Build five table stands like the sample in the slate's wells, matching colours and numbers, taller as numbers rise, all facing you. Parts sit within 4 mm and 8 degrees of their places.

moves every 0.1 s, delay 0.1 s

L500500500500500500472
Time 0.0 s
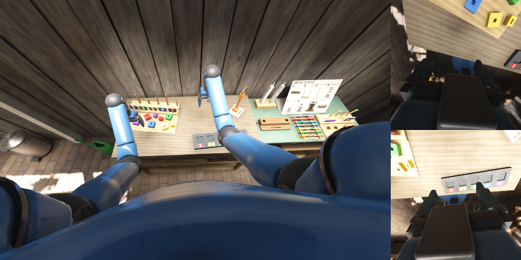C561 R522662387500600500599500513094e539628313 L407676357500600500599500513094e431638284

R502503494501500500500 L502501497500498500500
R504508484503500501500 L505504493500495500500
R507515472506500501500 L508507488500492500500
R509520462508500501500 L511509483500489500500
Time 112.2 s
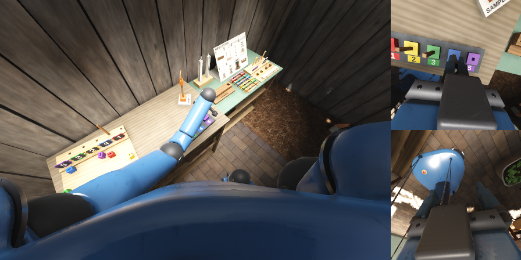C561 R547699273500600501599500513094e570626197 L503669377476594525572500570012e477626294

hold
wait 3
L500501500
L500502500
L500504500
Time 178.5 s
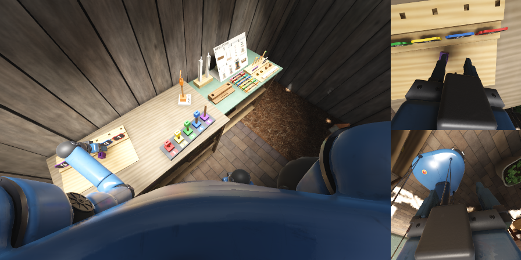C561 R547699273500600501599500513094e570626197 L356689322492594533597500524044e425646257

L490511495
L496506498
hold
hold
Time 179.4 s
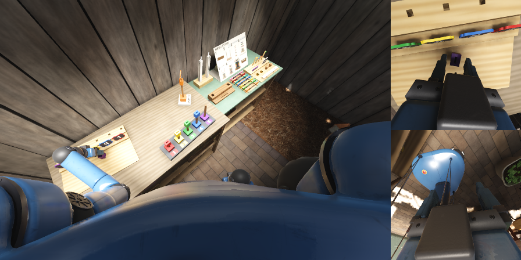C561 R547699273500600501599500513094e570626197 L350696319492594533597500522044e422645257

L500514501
L500510500
L500507500
hold
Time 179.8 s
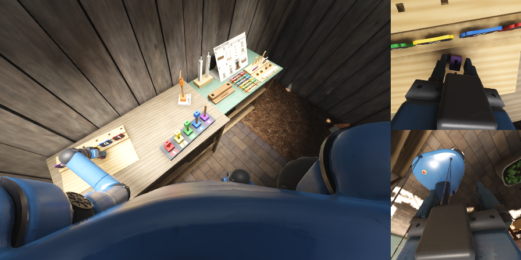C561 R547699273500600501599500513094e570626197 L350702320492594533597500522044e422645257

hold
L501500500500500500471
hold
hold
hold
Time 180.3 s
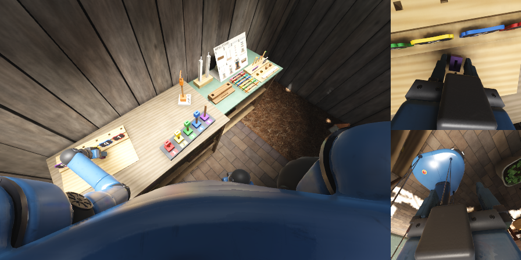C561 R547699273500600501599500513094e570626197 L350703320492594533597500522044e422645257

hold
hold
hold
hold
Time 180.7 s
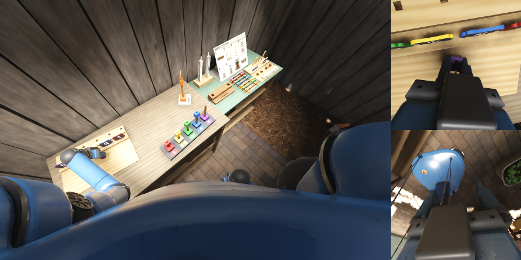C561 R547699273500600501599500513094e570626197 L350703320492594533597500522026e422645257

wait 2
L501492500500501500500
L505485502
L517483509500503500500
L529484515500505500500
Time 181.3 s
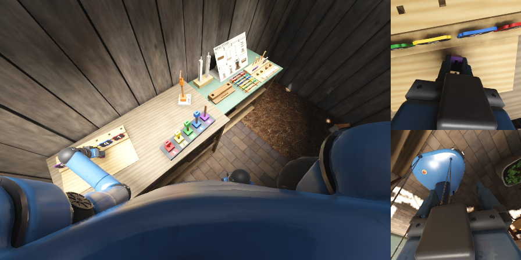C561 R547699273500600501599500513094e570626197 L352699320492594533598500521026e422645257

L539485520500507500500
L545485523500508500500
L547486524501509499500
L548487525501509499500
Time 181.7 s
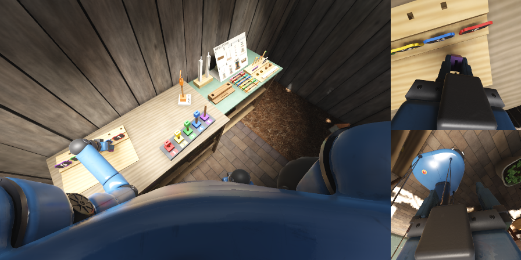C561 R547699273500600501599500513094e570626197 L369692329495594534599501510026e429647256

L548487524500509499500
L548486524500509500500
L548487523500508500500
L548487523500508499500
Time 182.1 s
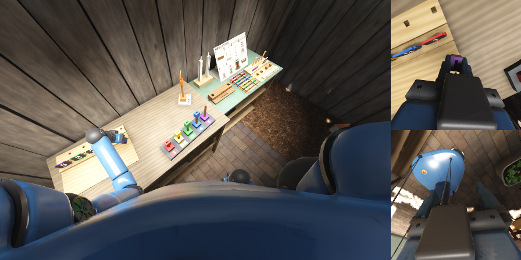C561 R547699273500600501599500513094e570626197 L391686340500594534600501497026e435648256

L549486522500509499500
L548486522501509500500
L548486522501509500500
L549486521500509499500
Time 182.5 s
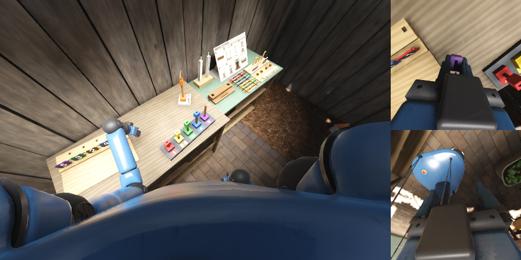C561 R547699273500600501599500513094e570626197 L412680349504594534599501484026e438648258

L549486520500509499500
L549486520500508499500
L549486521500508499500
L549486520500509500500
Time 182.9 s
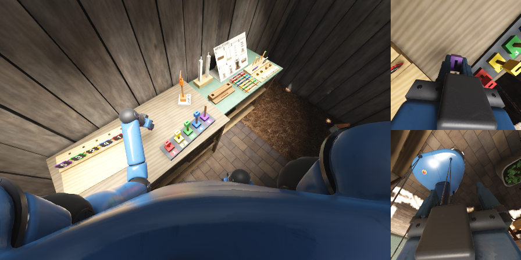C561 R547699273500600501599500513094e570626197 L434674358509594533596501472026e441647263

L549486520500509500500
L549486520500508499500
L549486519500508499500
L549486519500509500500
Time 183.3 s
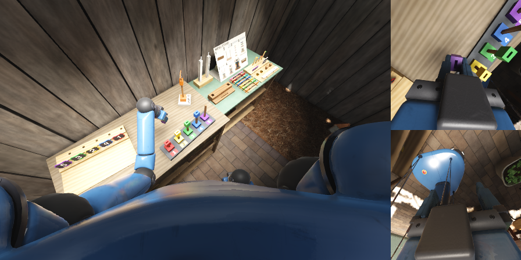C561 R547699273500600501599500513094e570626197 L456668366513594531591500460026e446644273

L549487520500509500500
L549487520501509499500
L549487520501509499500
L549487520500508500500
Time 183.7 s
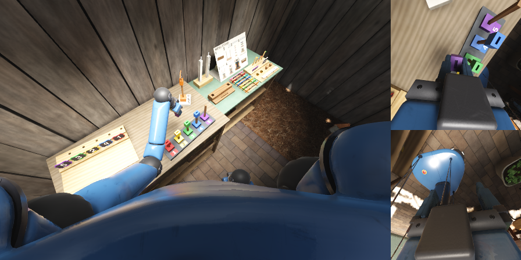C561 R547699273500600501599500513094e570626197 L478663375518594530585501447026e453639284

L549487519500508500500
L550487519500509500500
L550488519500509500500
L548490519500508499500
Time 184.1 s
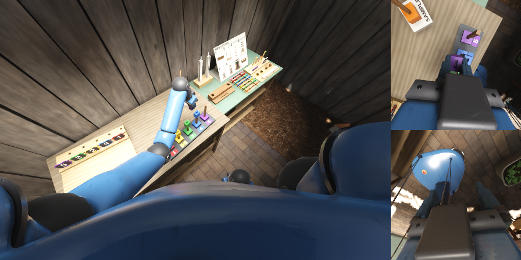C561 R547699273500600501599500513094e570626197 L500657383521594526577501437026e462630295

L542494517501507499500
L535497514501506500500
L523502509500504500500
L512505505500502500500
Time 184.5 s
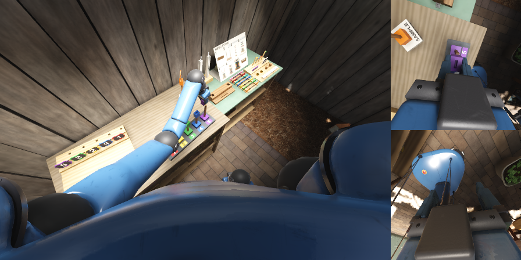C561 R547699273500600501599500513094e570626197 L518655390523594524571501429026e472619304

L504504502
L501501500
hold
hold
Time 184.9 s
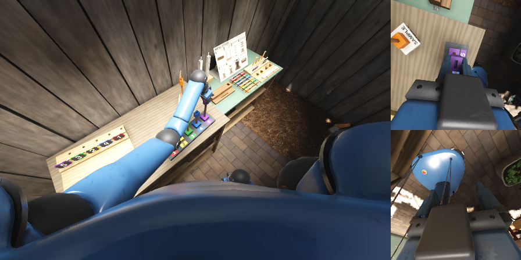C561 R547699273500600501599500513094e570626197 L520657391524594524570501428026e474617305

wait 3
L499501500
L500502500500500499500
L500504500
L500505500
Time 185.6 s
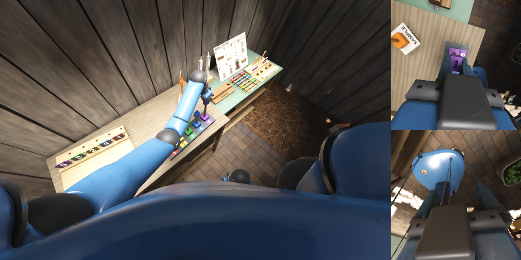C561 R547699273500600501599500513094e570626197 L520657391524594524570500429026e474617305

L500505499
L500505499
L500505500
L500506500
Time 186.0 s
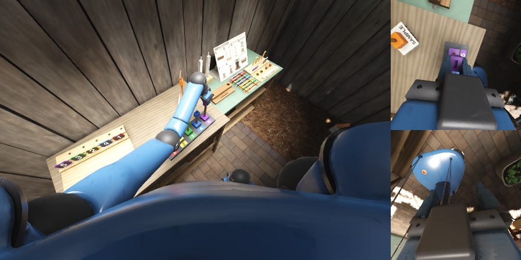C561 R547699273500600501599500513094e570626197 L520660391525594524570500429026e473618305

L500506500
L500505500
L500505500
L500505500
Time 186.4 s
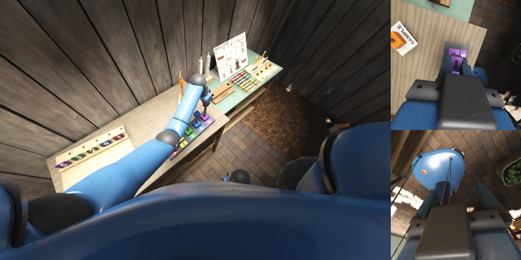C561 R547699273500600501599500513094e570626197 L520662391525594524570500429026e473618304

L500505500
L499505500
L499506499
L500504500
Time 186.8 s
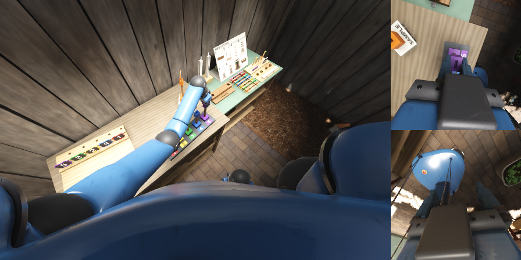C561 R547699273500600501599500513094e570626197 L520665391525594524570500428026e473619304

hold
hold
L500501499500500500511
hold
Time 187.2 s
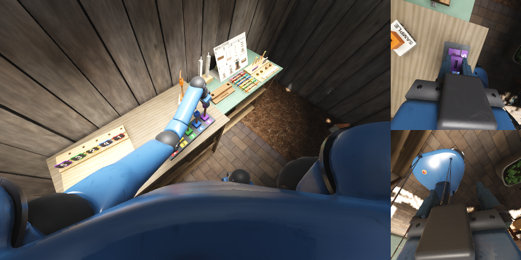C561 R547699273500600501599500513094e570626197 L520666391525594524570500429026e473619304

hold
hold
L500499501
hold
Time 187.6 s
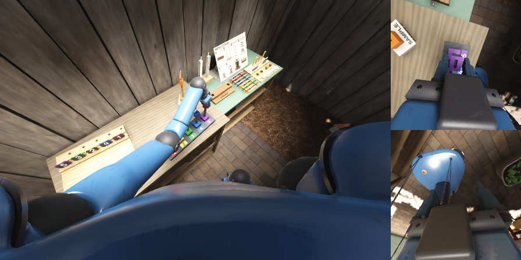C561 R547699273500600501599500513094e570626197 L520666391525594524570500429037e473619304

L500499500
hold
hold
L500489500
L499479500500500500485
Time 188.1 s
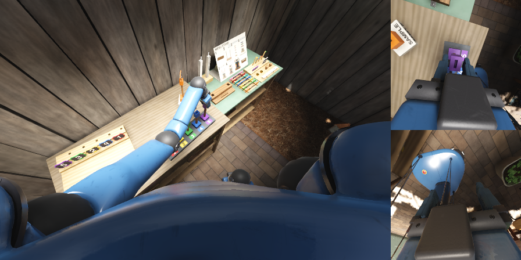C561 R547699273500600501599500513094e570626197 L520665391525594524570500429037e473619304

L494479498
L485486496500501500500
L471492492501502499500
L459497489
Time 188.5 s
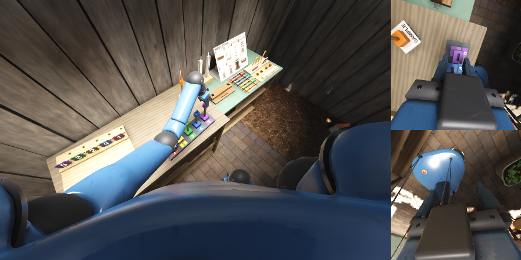C561 R547699273500600501599500513094e569626197 L515657390525594524569500428037e471620304

L452502486501502499500
L449503485501502499500
L448505484501502499500
L449506484501502499500
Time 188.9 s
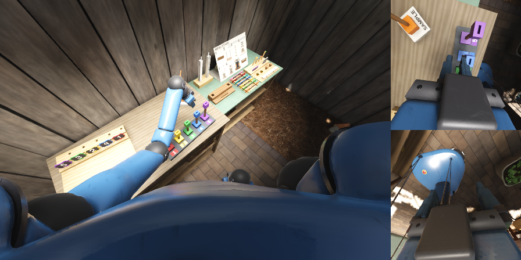C561 R547699273500600501599500513094e570626197 L494658384528593526567500426022e461629297

L449507484501502499500
L449508485501502498500
L449509485501502498500
L448509485501502499500
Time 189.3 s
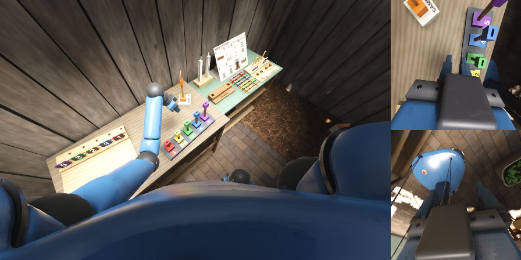C561 R547699273500600501599500513094e570626197 L471661377531591526565500424022e449637288

L449509486501502499500
L449510486501502499500
L449511485501502499500
L450510485501502499500
